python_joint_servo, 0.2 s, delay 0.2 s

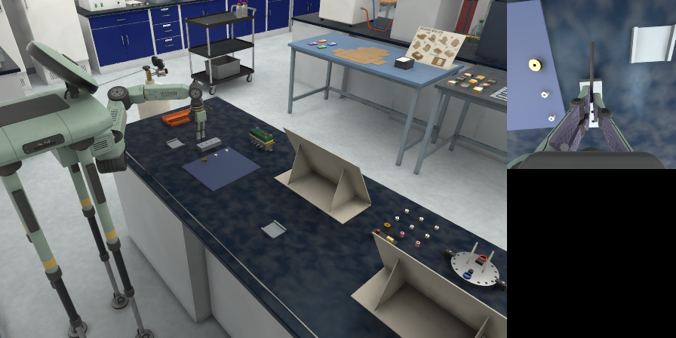R joints -62 110 88 97 70 90 -30, 730 101 90, 0 0 -100, 9 100 0, 4. Torso joints 609. Base. Camera -172 -1371 1027, 54 63 -56, 75 -66 0
arm.servo_j([-1.081, 1.928, 1.531, 1.686, 1.214, 1.568, -0.520])
arm.gripper.move(0.004)
torso.move(0.609)
base.move(0.000, 0.000, 0.000)

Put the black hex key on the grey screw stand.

arm.servo_j([-1.082, 1.907, 1.554, 1.707, 1.237, 1.542, -0.531])
arm.gripper.move(0.000)
